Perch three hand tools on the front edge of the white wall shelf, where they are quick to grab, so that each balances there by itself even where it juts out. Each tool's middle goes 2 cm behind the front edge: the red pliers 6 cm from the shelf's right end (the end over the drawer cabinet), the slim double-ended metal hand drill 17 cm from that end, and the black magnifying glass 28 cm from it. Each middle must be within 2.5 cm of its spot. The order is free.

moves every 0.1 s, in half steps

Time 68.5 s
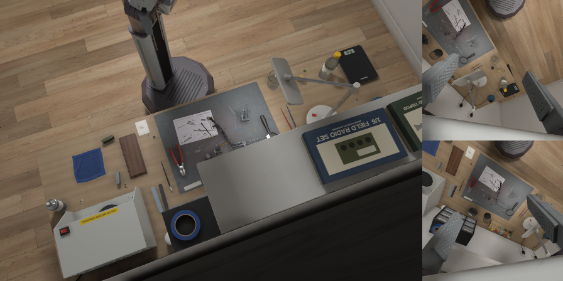C574 R461707407500600500543500590104e462677471 L515705461500600500542500591104e495679525

R499498504 L499498504
R499504504 L499504504
R499516504e501518498 L499518504e503520499
R498532506e503536499 L498534506e503536499
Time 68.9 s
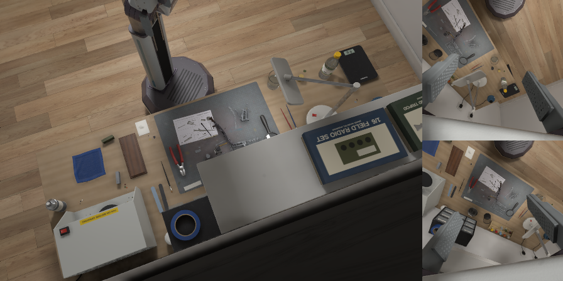C574 R461710407500600500543500590104e462678471 L515708460500600500542500591104e495680525

R499546504e503544499 L498546506e502544501
R499550504e501542498 L499550504e501542503
R499546504e501542498 L499544504e502542501
R499540504e503542499 L499540504e503544499
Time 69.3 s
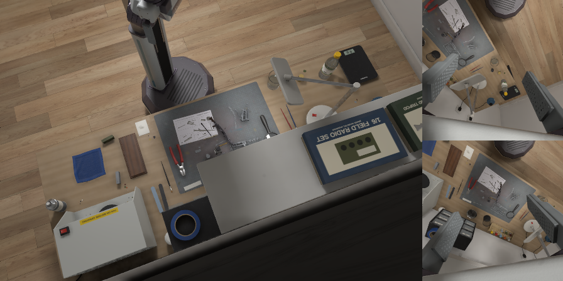C574 R461721407500600500543500591104e462687471 L515718461500600500542500591104e495689526

R499536504e503542499 L499536504e503544497
R499528504e505544498 L498530506e505546493
R499514504e505530498 L498514506e505532491
hold
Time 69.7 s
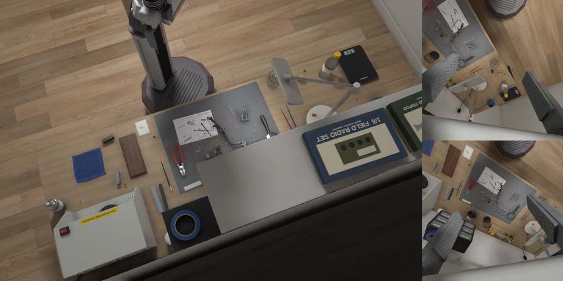C574 R461726407500600500543500590104e462695471 L515723461500600500542500591104e495697525

hold
hold
hold
R491508495505494504466
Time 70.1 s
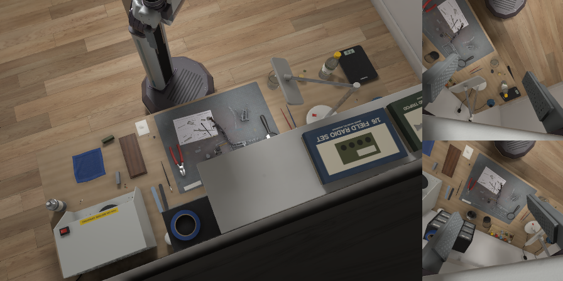C574 R461726407500600501542500591104e462695471 L515723461500600500542500591104e495697525

R485522482512484509500
R478538466520476514500
R470550455528468517500
R465560446531462520500
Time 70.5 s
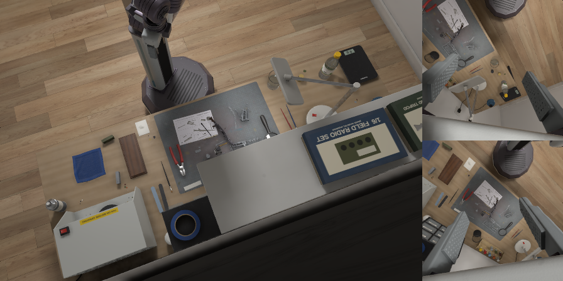C574 R456735399488598516524487596075e464695461 L515724461500600500542500591104e495697525

R462564441533460521500
R461566443533458521500
R463564444533458521500
R463562446533458521500
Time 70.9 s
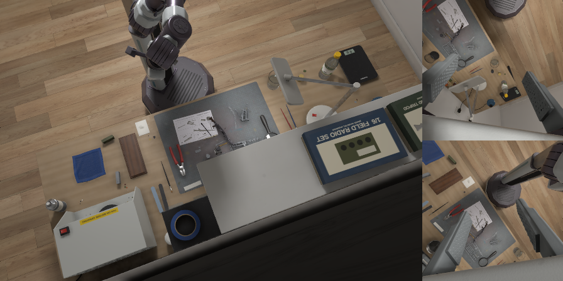C574 R448749386466588533498464593070e472701443 L515724461500600500542500591104e495697526

R465562446533458521500
R466562447533458521500
R466562447533456521500
R468560450530456522500
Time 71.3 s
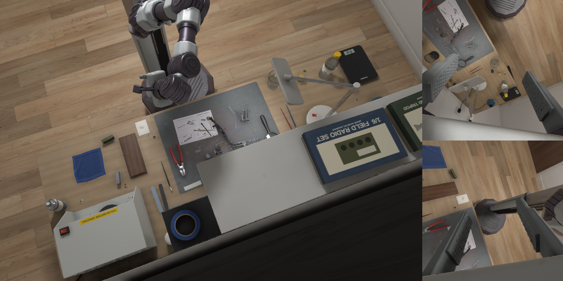C574 R441762374442572539478440577070e484714427 L515724461500600500542500591104e495697526

R471556453530456522500
R476556457530456524500
R479556460528454523500
R480554463526454522500
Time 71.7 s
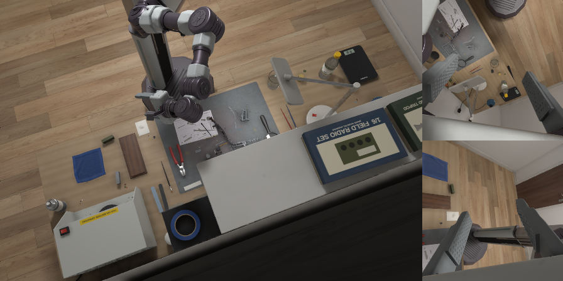C574 R436775364420552530469421553070e497733420 L515724461500600500542500591104e495697526

R482552463526454522500
R484554464526454522500
R487552467526454522500
R488554468526452522500
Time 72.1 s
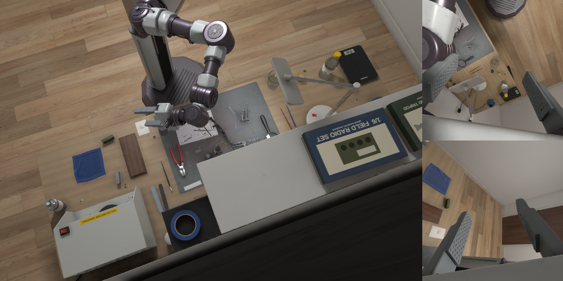C574 R433787356406534510470408525070e508752422 L515723461500600500542500591104e495697526

R490556469526452522500
R494554470524452522500
R496554471525452520500
R498554471526452521500
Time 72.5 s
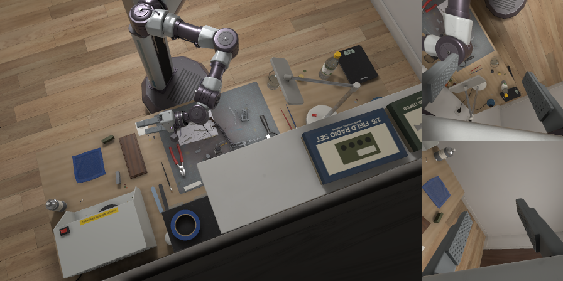C574 R431799349404519481481402497070e515773429 L515723461500600500542500591104e495697526

R497556473526452521500
R499558474525452520500
R500558477525452520500
R503558480526452521500
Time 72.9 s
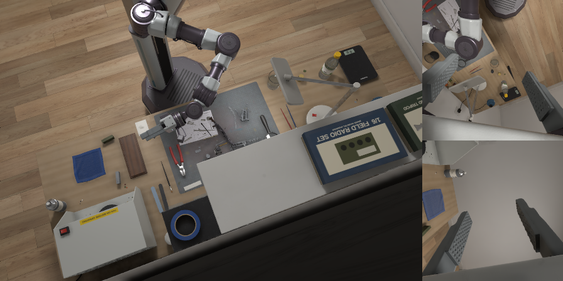C574 R431811343413512452501403475070e517791437 L515724461500600500542500591104e495697526

R505558481526452521500
R508560484525450518500
R507560486525452518500
R511560489527452519500
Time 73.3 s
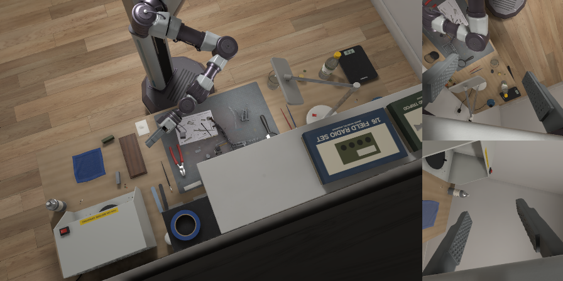C574 R433824339433512427526412461070e515807444 L515723461500600500542500591104e495697526

R512560492527452519500
R512562496527452519500
R513562499529452519500e472560511
R516560502529454519500e470554506
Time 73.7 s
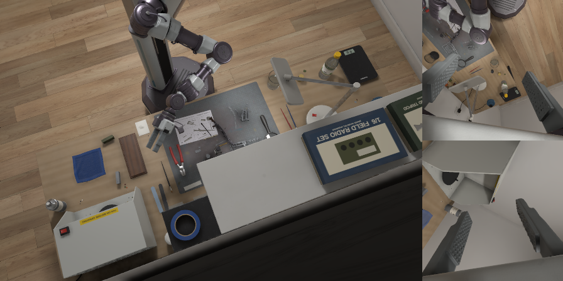C574 R436838338459522411553427457070e510821448 L515724461500600500542500591104e495697526

R517562506529454519500e466558505
R519560511529454519500e463558501
R520560516530454517500e460554498
R520560520529454519500e458552497
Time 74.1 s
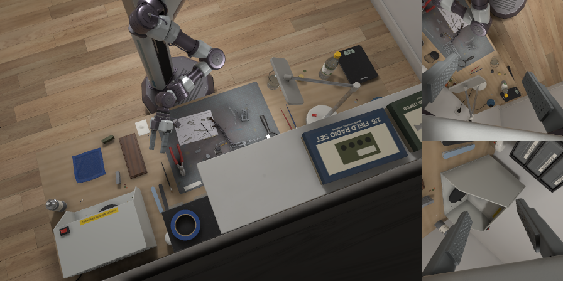C574 R440851340485538409575444465070e502833449 L515724461500600500542500591104e495697525

R521560523529454519500e459546495
R522562527530454522500e458544493
R523562530530454522500e460538494
R522562532530456524500e460536498
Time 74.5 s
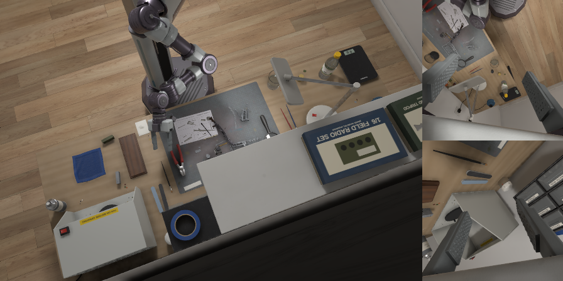C574 R445864345506557418592465483070e493842448 L515724461500600500542500591104e495697526

R522560532528456523500e437556515
R523562534527454525500
R518564537526456527500
R519564535524458526500
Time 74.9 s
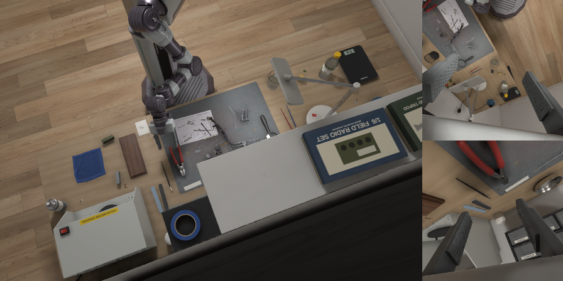C574 R450878352517574435598485509070e474857454 L515724461500600500542500591104e495697526

R519558529523462525500
R518550520519466522500 L501500503
R512540515515472518500
R511528511510480514500
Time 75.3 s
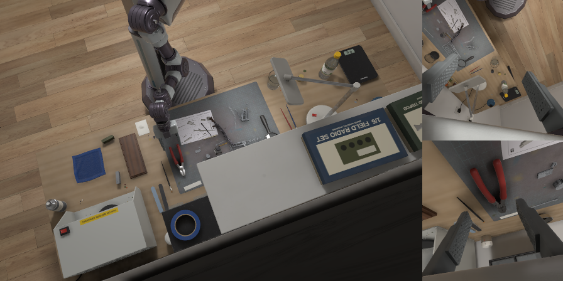C574 R453889356518585450595497530070e458863455 L515724460500600500542500591104e495697525

R505520508507486511500
R502508505
R501500503502498501500
hold
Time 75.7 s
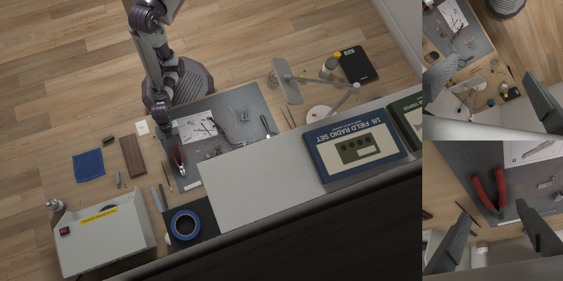C574 R454891356517587453594500534070e453865454 L515724461500600500542500591104e495697525

hold
hold
hold
R499496504
R498496506
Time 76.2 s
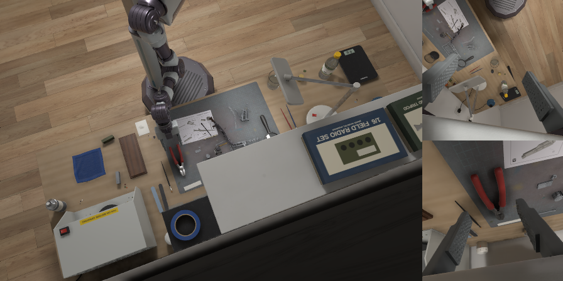C574 R454891356517587453594500534070e453865454 L515724461500600500542500591104e495697525

hold
hold
R497496501
hold
R501502496
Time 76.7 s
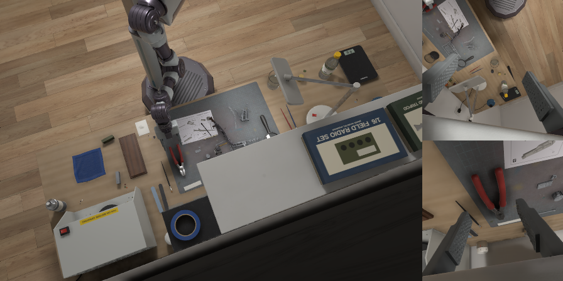C574 R454890356517587453594500534070e453865454 L515724461500600500542500591104e495697525

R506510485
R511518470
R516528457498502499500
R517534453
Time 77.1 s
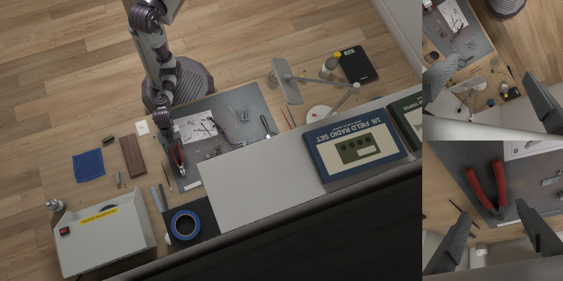C574 R456895350517587453594500534070e449865450 L515724461500600500542500591104e495697525

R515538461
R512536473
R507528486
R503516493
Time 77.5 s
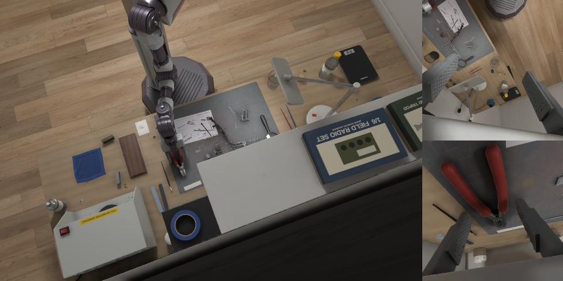C574 R459903343517586453594500533070e445865446 L515724460500600500542500591104e495697525

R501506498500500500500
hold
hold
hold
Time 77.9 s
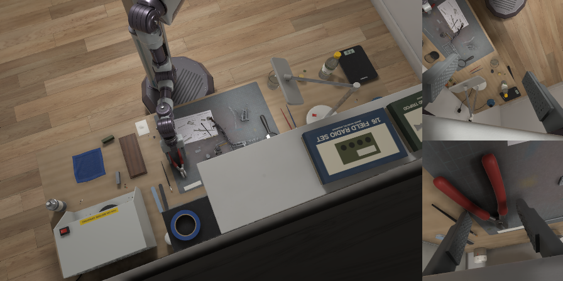C574 R459903343516586452594501533070e444865445 L515724461500600500542500591104e495697525

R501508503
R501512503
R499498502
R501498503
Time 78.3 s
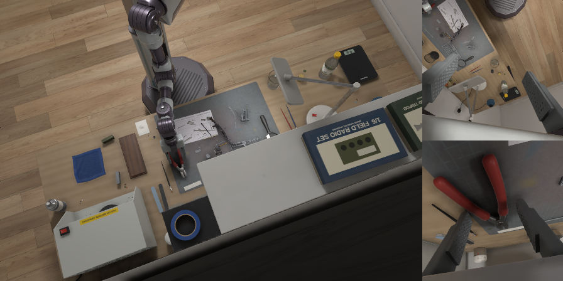C574 R459903343516586452594501533070e443865445 L515724461500600500542500591104e495697525

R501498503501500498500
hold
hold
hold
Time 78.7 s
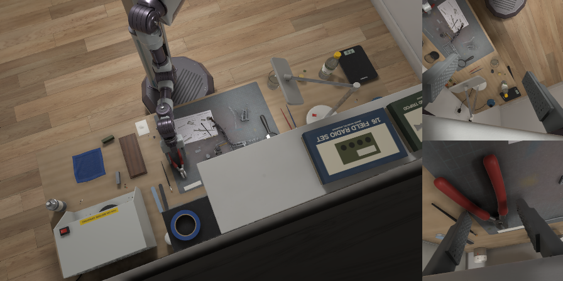C574 R459903342516586452594501533070e444865445 L515724460500600500542500591104e495697525

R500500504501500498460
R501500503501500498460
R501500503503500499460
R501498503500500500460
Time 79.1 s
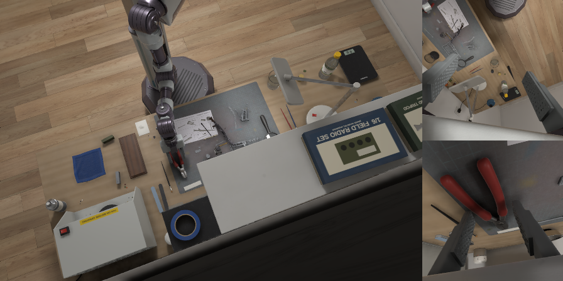C574 R459903343517587453594500533054e445865445 L515724461500600500542500591104e495697525

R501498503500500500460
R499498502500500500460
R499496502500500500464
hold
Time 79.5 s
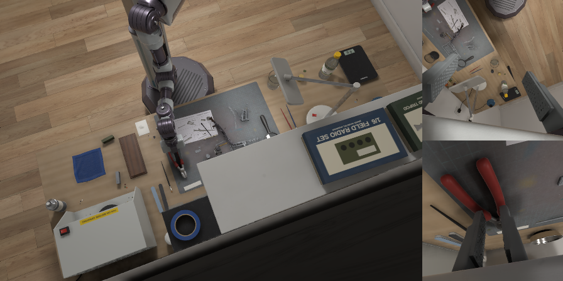C574 R459903343517587453594500533018e444865445 L515724461500600500542500591104e495697525

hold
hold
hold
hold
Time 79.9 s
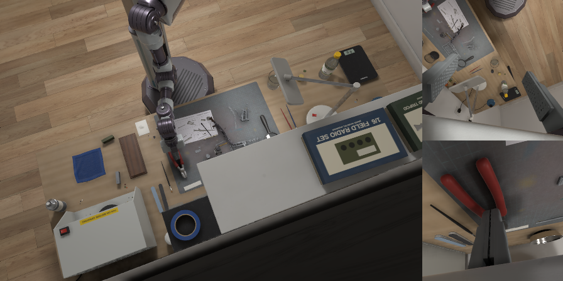C574 R459903343516587453594500533000e444865445 L515724461500600500542500591104e495697525

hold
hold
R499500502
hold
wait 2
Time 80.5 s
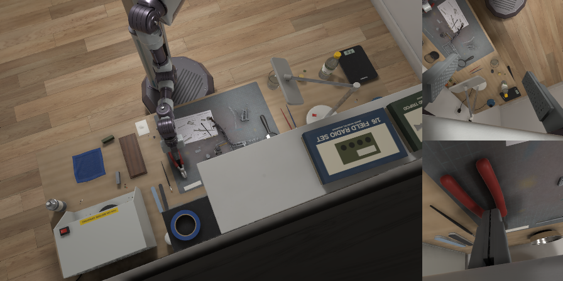C574 R459903343517587453594500533000e444865445 L515724461500600500542500591104e495697525

R499488497500498500540
R499482491500496500540
R500484489498494499540
R500492494500490500540
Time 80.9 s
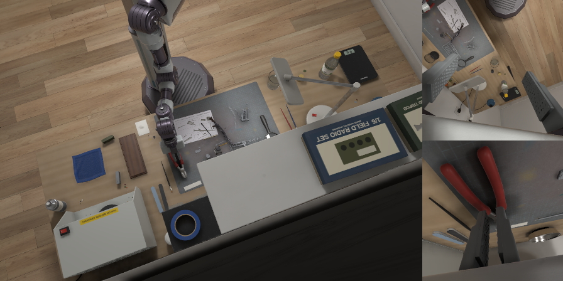C574 R459901341518586453593500536017e446864443 L515724461500600500542500591104e495697525

R501494496500488500540
R501494496498490499540
R501496498500494500539
R498498499500496500500
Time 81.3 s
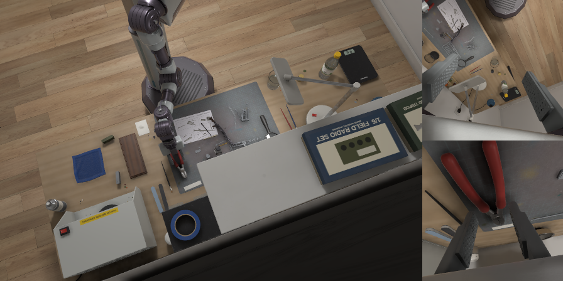C574 R459900340521586454591500542053e450863441 L515724461500600500542500591104e495697525

R498498499
R499498502
hold
hold
hold
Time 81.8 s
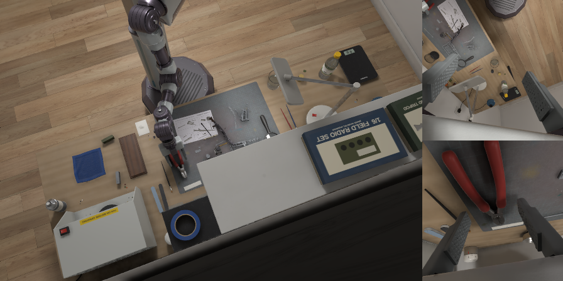C574 R459900340521586455590500543074e451863440 L515724461500600500542500591104e495697526

R499502502
R499506502
R499508502
R497508501
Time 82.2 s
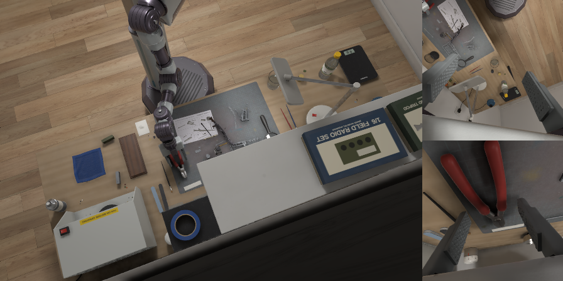C574 R459902340521586455590500543074e450863441 L515724461500600500542500591104e495697525

R497508501
R499508502
R499508502
R499508502
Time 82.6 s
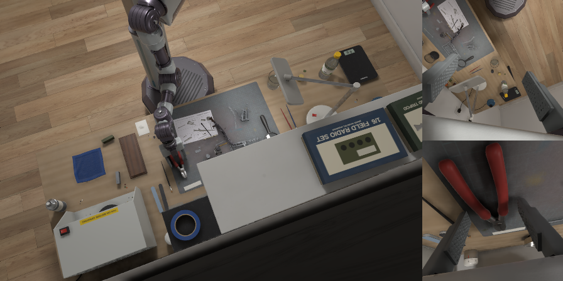C574 R459905339521586455590500543074e449863441 L515724461500600500542500591104e495697525

R499506502
R499506502
R499508502
R499508502
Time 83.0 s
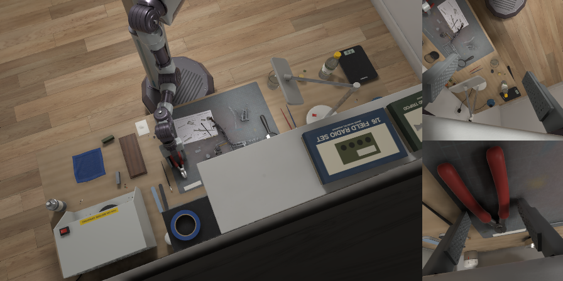C574 R459906339522586454590500543073e449863441 L515723461500600500542500591104e495697525

R499498502
hold
hold
hold
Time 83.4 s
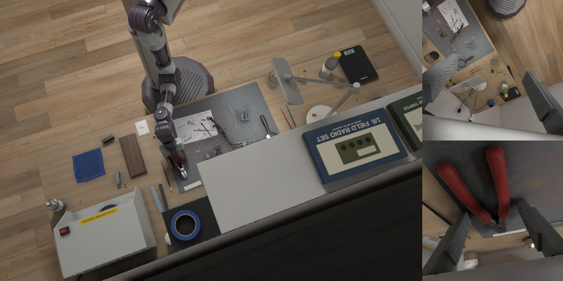C574 R459906339522586455590500543073e449863441 L515724460500600500542500591104e495697525

hold
hold
R499498502500500500460
R499498502500498500460
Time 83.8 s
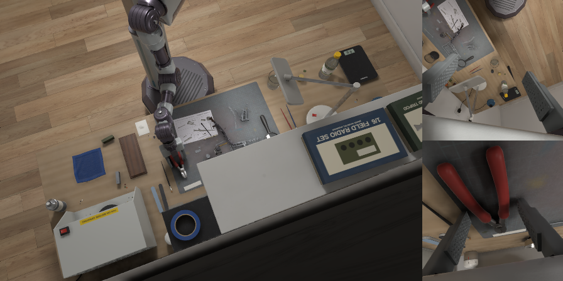C574 R459906339522587455590500543070e449863441 L515724461500600500542500591104e495697525

R499498502500498500460
R499498502500500500460
R499498502500500500460
R499498502500500500460
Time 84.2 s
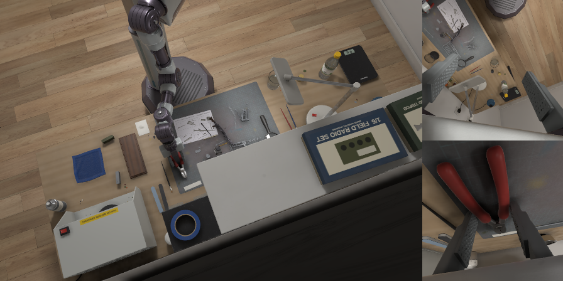C574 R460906339522587455590500544050e449863441 L515724461500600500542500591104e495697525

R499498502500500500490
R497498501500500500490
R497498501500500500490
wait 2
R499498502
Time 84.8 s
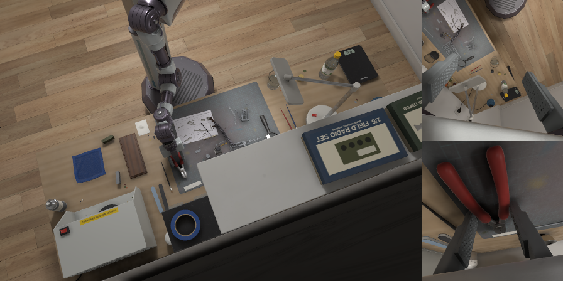C574 R459906339522587455590500544050e449863441 L515724461500600500542500591104e495697525

hold
hold
hold
R499480502
R499456502
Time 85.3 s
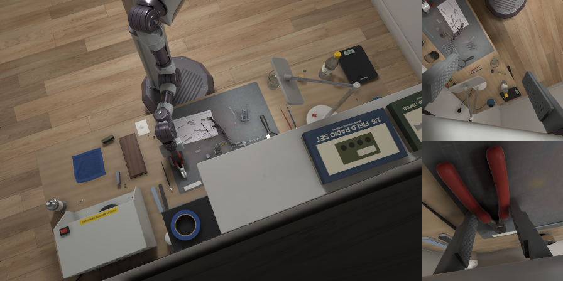C574 R459905339522587455590500544050e450863440 L515724460500600500542500591104e495697525

R503424499494502500500
R505402498488504498500
R512386496484506496500
R515382495482506497500
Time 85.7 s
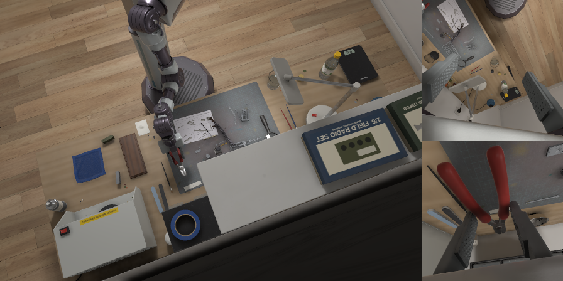C574 R461886339521583449591502541050e453862440 L515724461500600500542500591104e495697526

R517380496480504497500
R518380496481504495500
R523378496481504493500
R522380498481502493500
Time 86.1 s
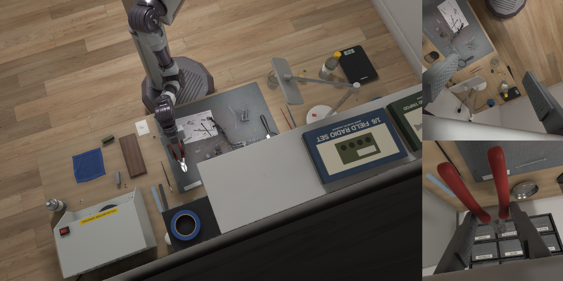C574 R465861337522575437593505537050e455861436 L515724460500600500542500591104e495697525

R522380499481502493500
R522378499479502492500
R522378499479500492500
R521378501480500490500e533468452
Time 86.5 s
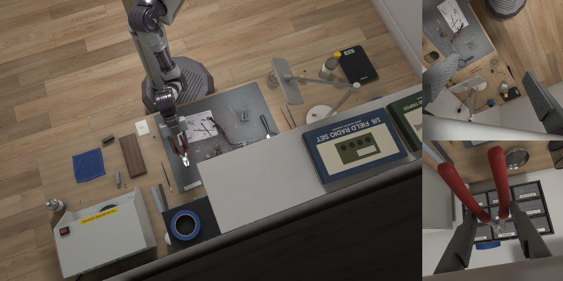C574 R470836337524564427593505536050e458856428 L515724461500600500542500591104e495697526

R523378502480500490500e532462448
R523378502482500491500
R523378502482498491500
R521378501479498492500
